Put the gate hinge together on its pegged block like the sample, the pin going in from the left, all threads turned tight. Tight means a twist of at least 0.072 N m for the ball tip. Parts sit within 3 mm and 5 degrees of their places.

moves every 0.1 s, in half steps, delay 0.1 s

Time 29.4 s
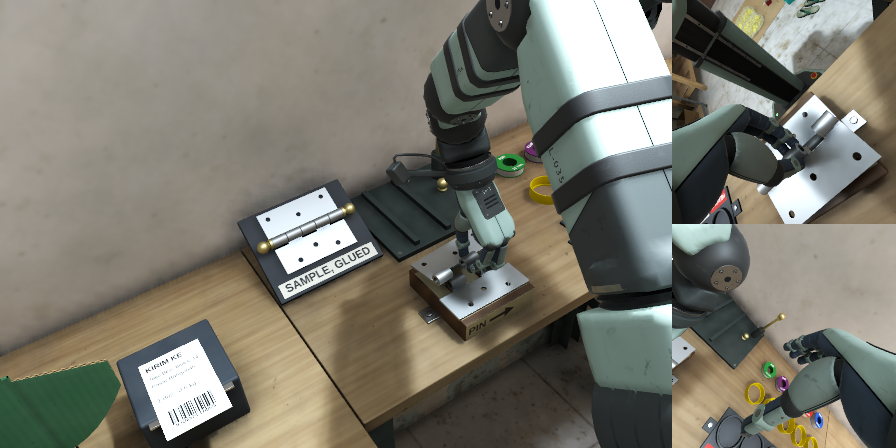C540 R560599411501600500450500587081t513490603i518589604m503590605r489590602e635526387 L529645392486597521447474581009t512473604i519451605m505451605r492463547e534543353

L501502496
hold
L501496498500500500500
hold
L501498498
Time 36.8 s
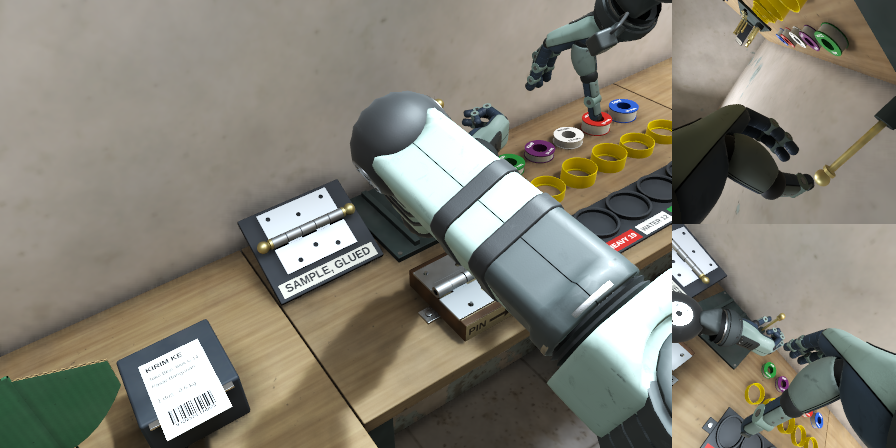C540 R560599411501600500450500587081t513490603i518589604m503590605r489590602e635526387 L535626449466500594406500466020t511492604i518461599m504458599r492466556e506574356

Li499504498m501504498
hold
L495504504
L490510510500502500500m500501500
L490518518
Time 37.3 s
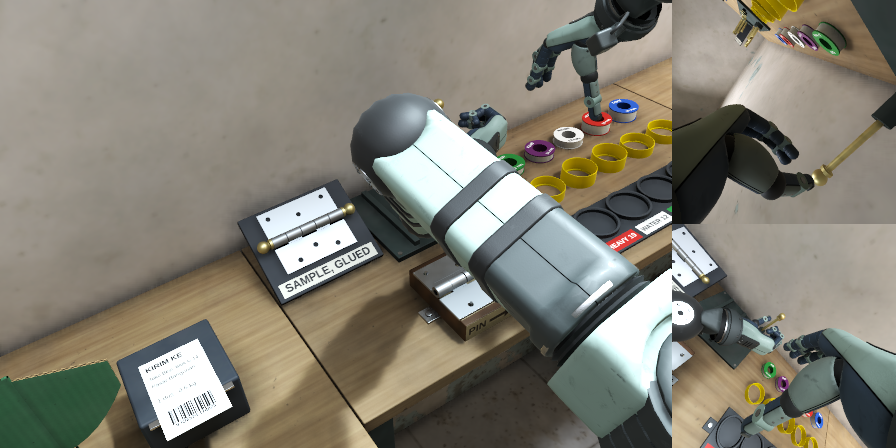C540 R560599411501600500450500587081t513490603i518589604m503590605r489590602e635526387 L535627450466500594406500466015t511492604i516465597m504462597r492466556e506575356

L492524521
L493528524
L492526526
L490522525
L492514521
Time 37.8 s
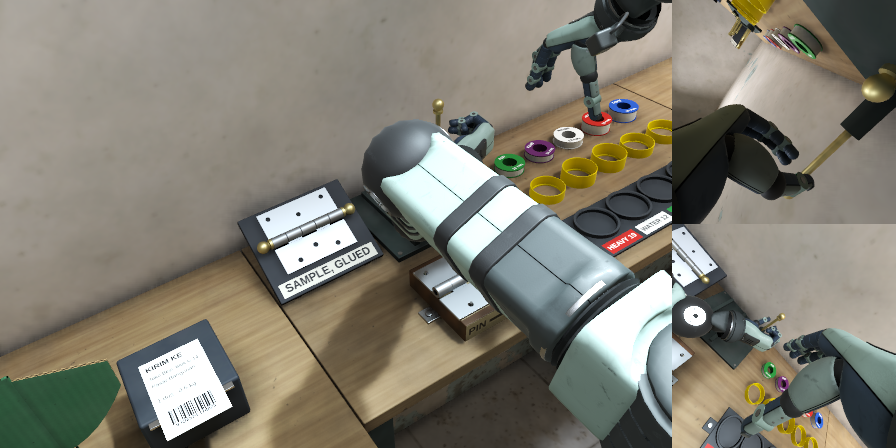C540 R560599411501600500450500587081t513490603i518589604m503590605r489590602e635526387 L532634457467500594406500467015t511492604i516465597m504463598r492466556e508583359

L491508516
L491502509
L495498504
L497498500
hold
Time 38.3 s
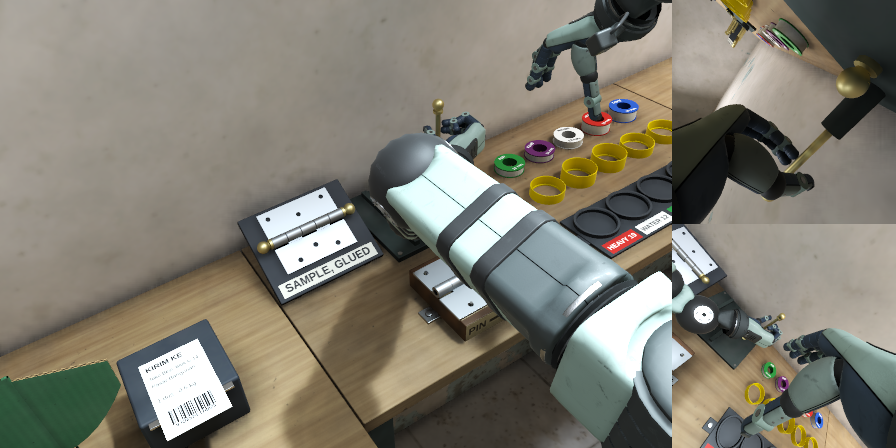C540 R560599411501600500450500587081t513490603i518589604m503590605r489590602e635526387 L530636461467500594406500467015t511492604i516465597m504463598r492466556e510587360

hold
Lt500493501
Lt499496502
Lt499496501
Lt500494501
Lt501491500
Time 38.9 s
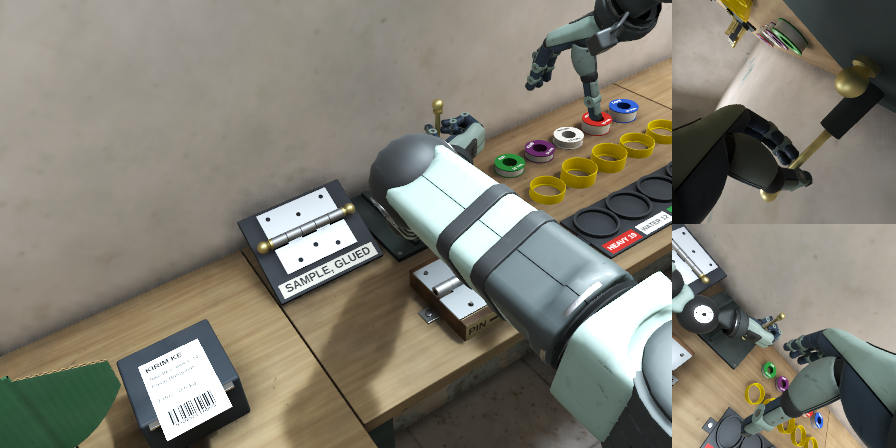C540 R560599411501600500450500587081t513490603i518589604m503590605r489590602e635526387 L530636461467500594406500467010t510487606i516465597m504463598r492466556e510588360

Lt501491500
Lt501491500
Lt501491500
Lt501490499i500502500
Lt502486498
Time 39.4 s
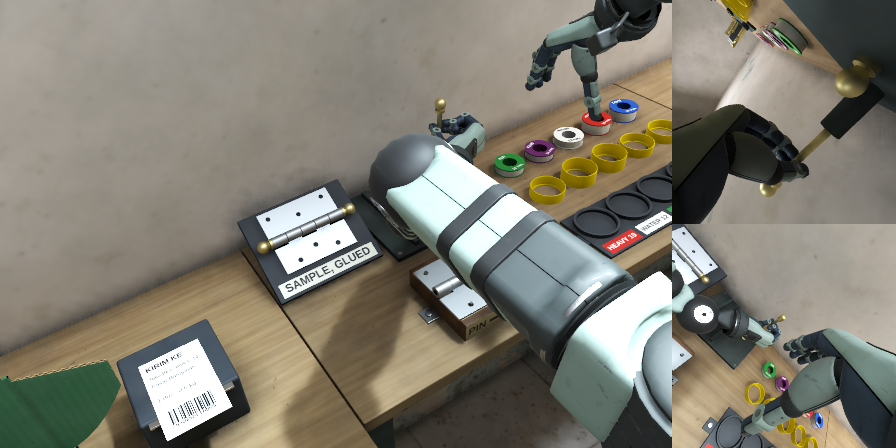C540 R560599411501600500450500587081t513490603i518589604m503590605r489590602e635526387 L530636461467500594406500467003t511479606i516464598m504462598r492466556e510588360

Lt502485497i500504499
Lt502485497i500505497m500501499
Lt502484496m500502498
Rr500499500
Ri501500500m501500500r500483501
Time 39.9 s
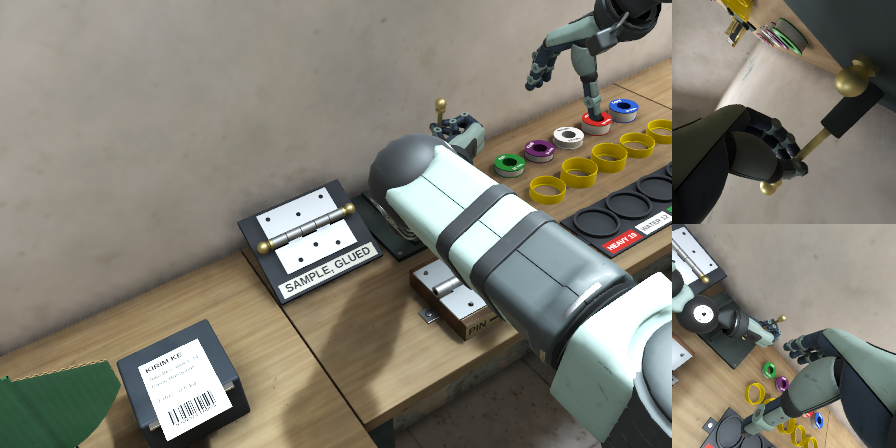C540 R560599411501600500450500587081t513490603i518589604m503590605r489590602e635526387 L529636461467500594406500467001t511477606i519464599m505462598r492466556e510588360

Ri502500500r501456489
Rm502500500r502447464
Rr502465456
Rr501488466
hold
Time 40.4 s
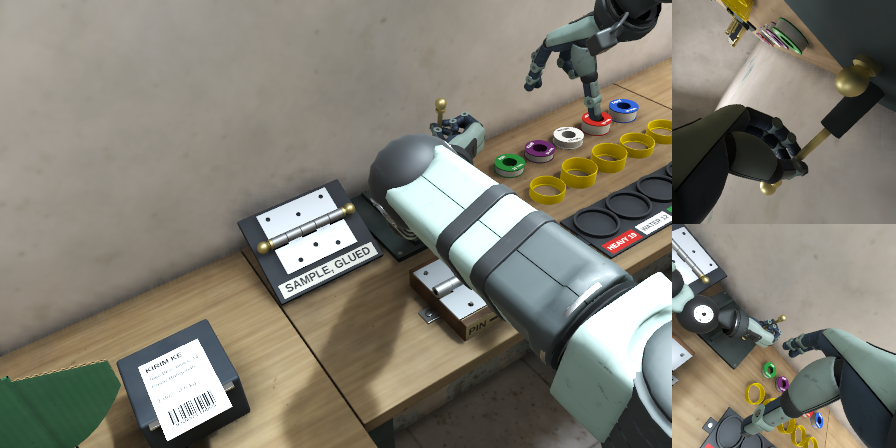C540 R560599411501600500450500587081t513490603i520589604m505590605r491534564e635526387 L529636461467500594406500467001t512477606i519464599m505462597r492466556e510588360

hold
Rt500502501i500496501m500498500 L500498497
Rt500505501i500492501m500495500r500500499 L497494498
Rt500508501i500490501m500492500 L497490498
Rt500510501i500490500m500490500 L495482497
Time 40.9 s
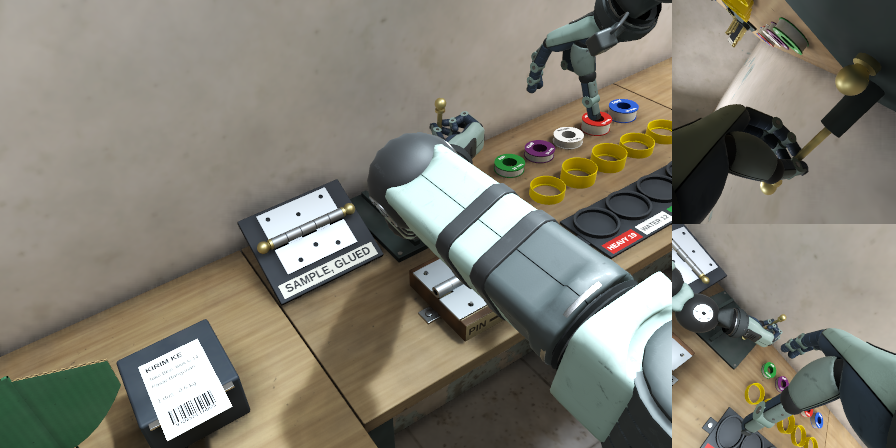C540 R560599411501600500450500587080t513492604i520583605m505586605r491534556e635526387 L529636461467500594406500467001t512477606i519464599m505462597r492466556e509587360

Rt500510501i500490500m500489500 L495474497
Rt500507500i500489500m500489500 L498468496
Rt500504499i500489500m500489500 L501464496t500487497m500501500
Rt500503498i500489500m500489500 L501460498t500485496
Rt500506499i500496500m500490500 L501458498t500483496m500502501
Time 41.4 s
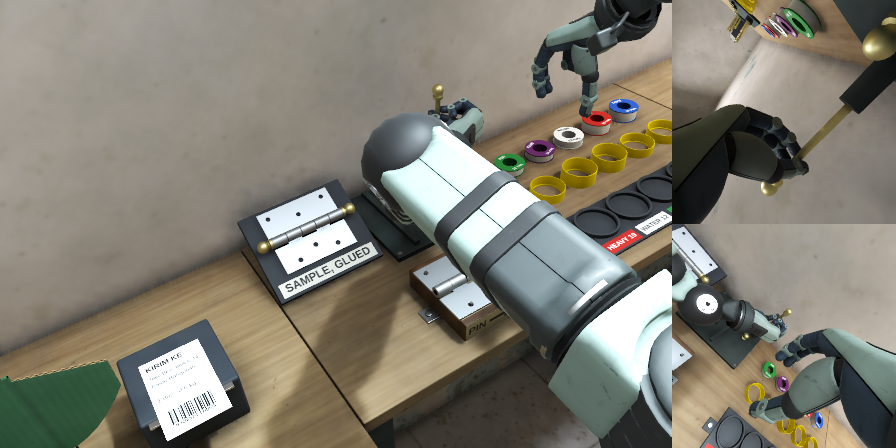C540 R560599411501600500450500587051t513504605i520566606m505569605r491534555e635526387 L529628460467500594406500467001t513477606i520463599m505462598r492466556e508581359

Rt500509500i500496500m500495500 L501456496t499483495i498503498m500503500e494468491
Rt500510500m500496500 L500452490498494496500m499504499e489462485
Rt500504500i500496499m500497499 L498454479492488490500t499483495m499504497
Rt501517497i499491498m500490497r500501498 L492466463489480480500
R501500498500498500500t500501500i500501500m500500501r501500500 L484480450485472472500
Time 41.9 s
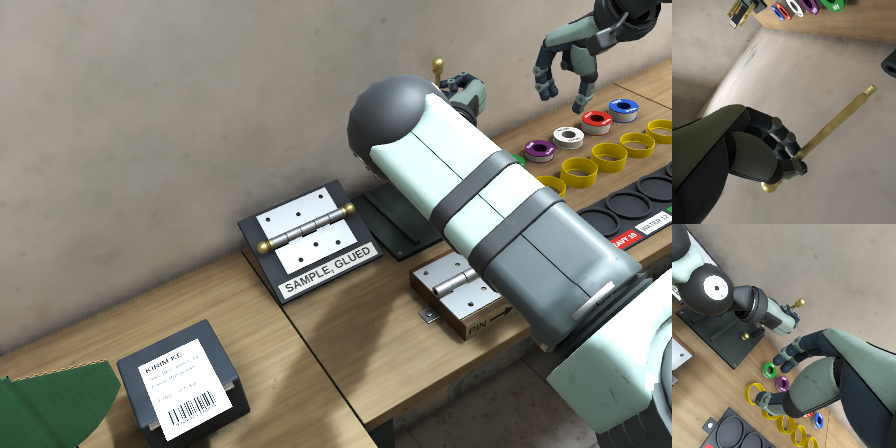C540 R560599411501600500450500587032t513515604i520559605m505560605r491534555e635526387 L528617457460506592408505460001t511476606i519463599m503462599r492466556e506570355

R495508507502488501500t500501500i500502501m500501501r500500501 L479492439481464465500
R487518518502476504500i501505501m500505501 L475496431477460460500
R484528530501464506500m500502500 L472498429477458457500
R480536539501454506500 L472498429477458457500
R475542546501446508500 L472498429477458457500e489472468
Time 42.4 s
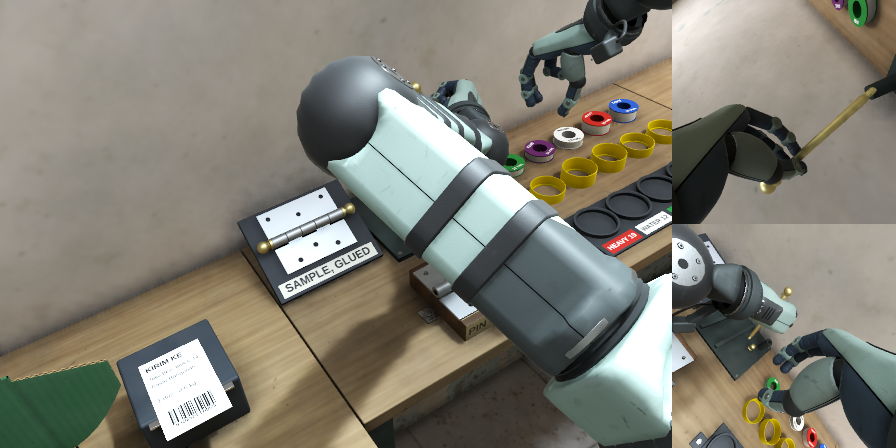C540 R556603416498600501432498574030t513518604i520561605m505560605r491534556e638530393 L520617439440541568434524428001t511476606i519463599m503462598r492466556e498559343

R471546548501440508500 L467498428475456456500e508460481
R473546549501438508500 L466498430474454457500e506470485
R473546549501438508500 L461502426474454457500e498480482
R471548548503440510500 L456520420475454456500
R469546547503438510500 L452538415475454456500
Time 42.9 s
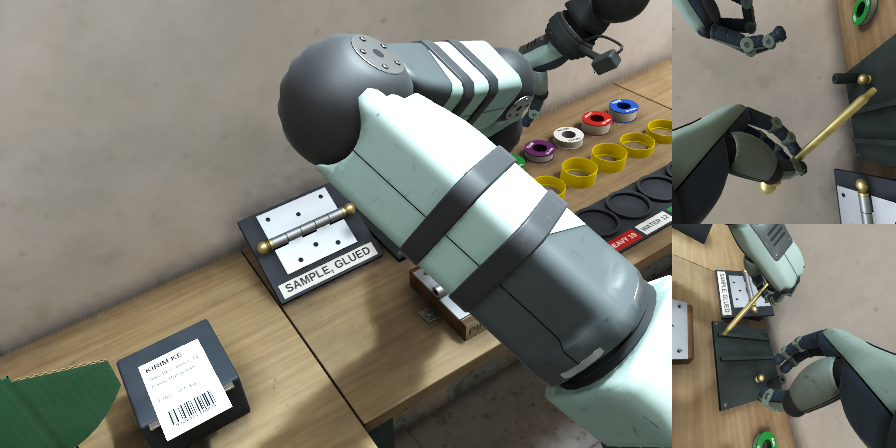C540 R548616430491600497404492525030t513518604i520561605m505561605r491534556e642547409 L511618418445578530480523405001t511476606i519463599m503462598r492466556e495552335

R469546547503438507500 L448552410475454456500
R468548546503438507500 L448558407475456456500
R463552535503438510500 L448560407475456456500
R461556521501442508500 L449558408475456456500e453542442
R460554501501448508500 L452556412475460458500
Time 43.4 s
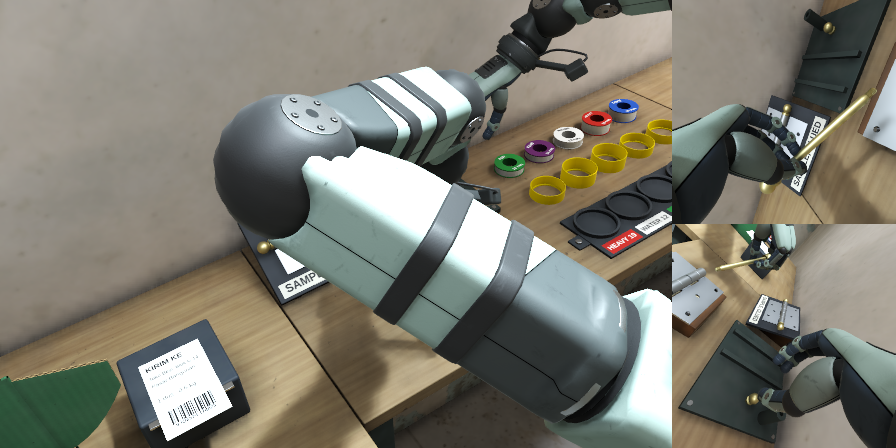C540 R538630442486599492407484467030t513518604i520561605m505561605r491534556e627564417 L499634392479597492528498404001t511476606i519463599m503462598r492466556e486555323

R463550486503454507500 L456554420479462461500
R472538485501466506500 L470552435485470470500
R482526487500478503500 L486552454488478479500
R495512494 L498544474490486486500
L504532488494492491500
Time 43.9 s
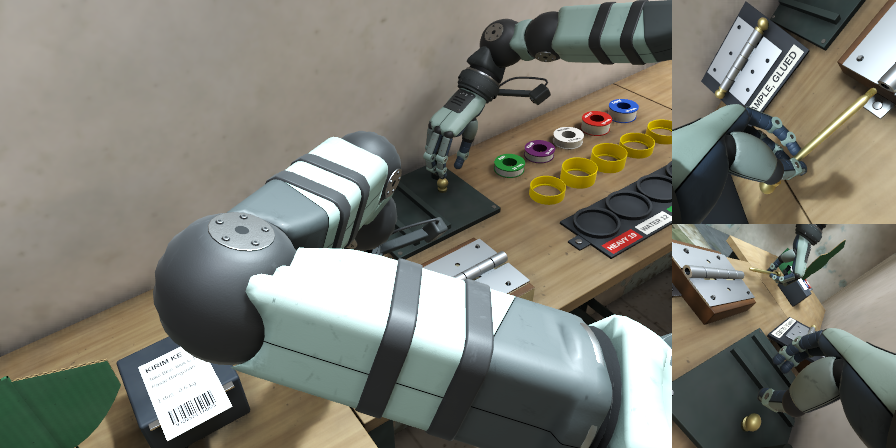C540 R529642440485598488424481438030t513518604i520561605m505561605r491534556e606584414 L491650374514596475549471418001t511476606i519463599m503462598r492466556e477566309

L505514496
R504498498 L504502498
hold
hold
hold
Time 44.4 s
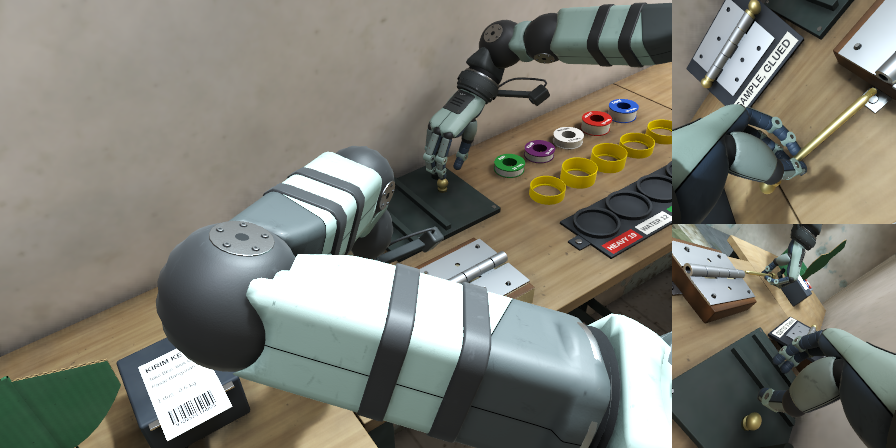C540 R529642440485598488424481438030t513518604i520561605m505561605r491534556e606585414 L491653373517595474550469419001t511476606i519463599m503462598r492466556e476568309

hold
R505498496
R508496496 L504496501
R508496496
hold
L503498500
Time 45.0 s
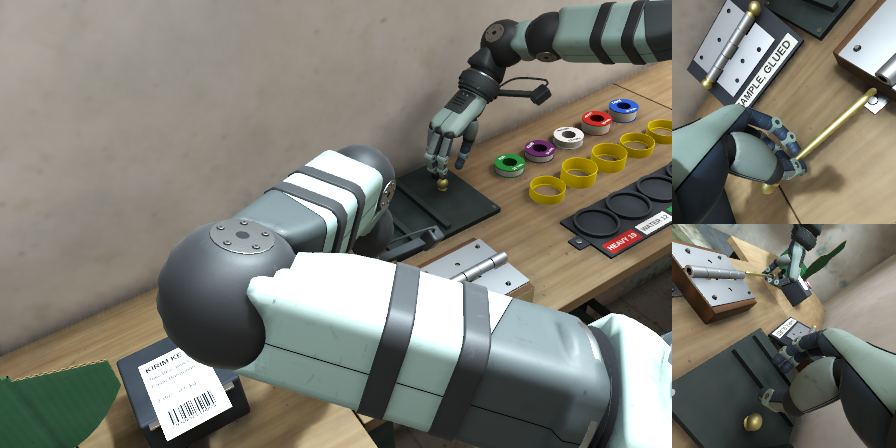C540 R530642440485598488424481438030t513518604i520561605m505561605r491534556e607584414 L492653373517595474550469419001t511476606i519463599m503462598r492466556e476568310

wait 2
L504500501500498500500
L508502503500496500500
L509502501
L509500501500498500500
L506500502
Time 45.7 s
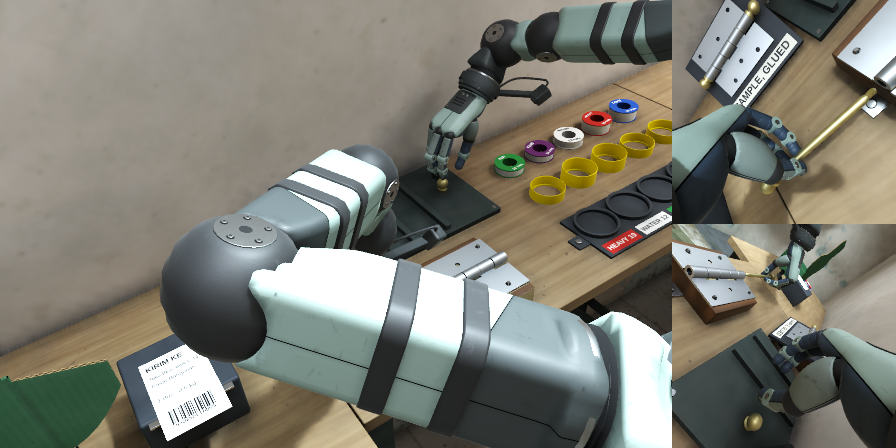C540 R530642440485598488424481438030t513518604i520561605m505561605r491534556e607584414 L493653373518595474552469420001t511476606i519463599m503462598r492466556e477568311

L504500501500498503500
hold
hold
hold
hold
R503500500502506501500 L503498500501500498500
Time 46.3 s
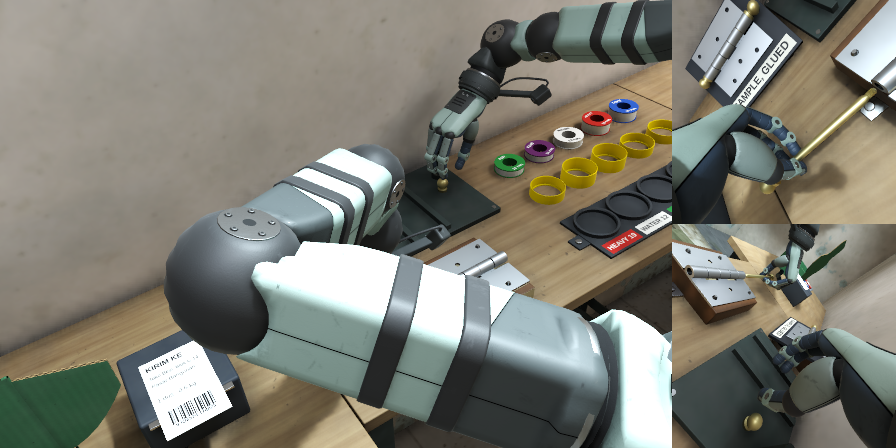C540 R530642440485598488424481438030t513518604i520561605m505561605r491534556e607584414 L493654374517595474553469421001t511476606i519463599m503462598r492466556e477568312

R502502501506514502500 L504498498
R502506504508522503500 L506498499
R503510507510528502500 L507498500
R503512510510532502500 L510498502
R502514511510534502500 L512498504501500498500
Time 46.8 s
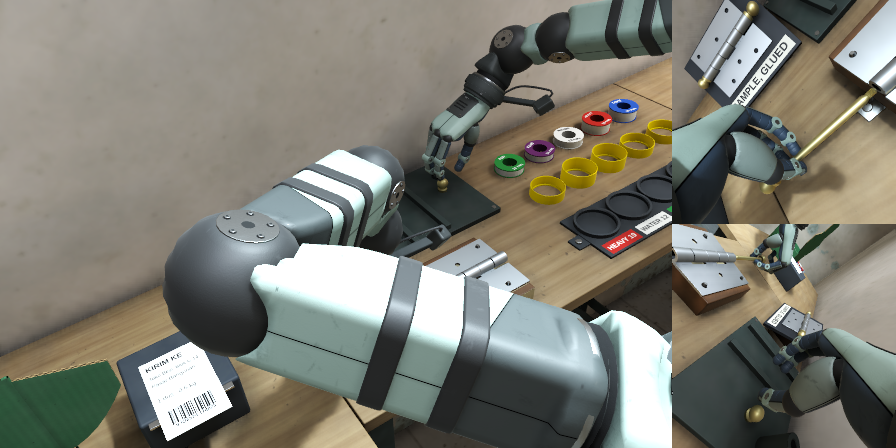C540 R529643441483598496415483450030t513518604i520561605m505561605r491534556e613578416 L494654374518595475553469421001t511476606i519463599m503462598r492466556e477568312

R498516513512534504500 L514498508
R498516513513534502500e517498504 L519498508
R500518514513534502500 L524498512
R498516513512534504500 L528498515
R498516510512534504500 L532498517
